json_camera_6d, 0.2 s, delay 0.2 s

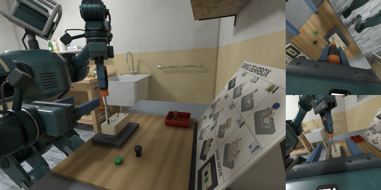R -158 18 374, 36 -27 89, 93 4 -36, 76. L -134 -40 473, 4 97 26, -29 -24 93, 29. Base. Camera 1159, -6 -96 -26
{"right": {"position": [-0.158, 0.018, 0.374], "rotation": [-0.057, -0.963, -0.264, 0.931, 0.044, -0.362], "gripper": 0.076}, "left": {"position": [-0.134, -0.040, 0.473], "rotation": [-0.956, 0.110, -0.271, -0.290, -0.236, 0.927], "gripper": 0.029}, "base": [0.000, 0.000, 0.000]}

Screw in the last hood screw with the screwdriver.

{"right": {"position": [-0.157, 0.019, 0.374], "rotation": [-0.056, -0.963, -0.264, 0.931, 0.045, -0.361], "gripper": 0.076}, "left": {"position": [-0.132, -0.037, 0.477], "rotation": [-0.800, -0.136, 0.584, 0.598, -0.246, 0.763], "gripper": 0.001}, "base": [0.000, 0.000, 0.000]}
